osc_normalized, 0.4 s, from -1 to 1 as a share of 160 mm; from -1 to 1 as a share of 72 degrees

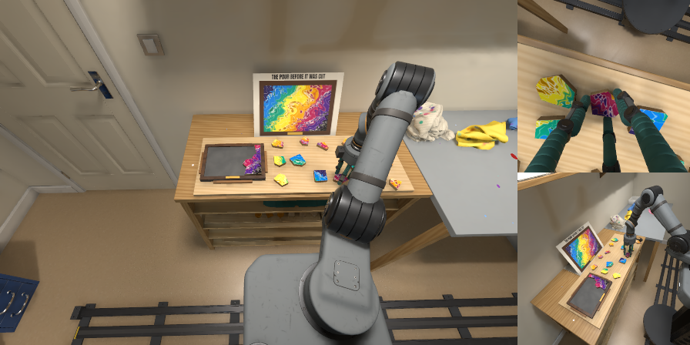R 525 -207 42, -1 0 -100, -85 53 1, 46. Base. Camera 13 167 814, 58 -2 -82, -3 -100 0

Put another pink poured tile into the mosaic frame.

[0.013, 0.111, 0.229, -0.001, 0.004, -0.068, 0.37, 0.000, 0.000, 0.000]
